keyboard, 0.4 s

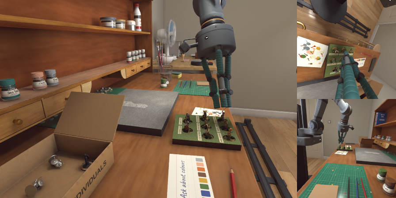R 193 162 431, 5 89 -45, 72 -34 -60, 17. Base. Camera 245, -1 32 95, 100 2 0

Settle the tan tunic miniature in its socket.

> r4 w1
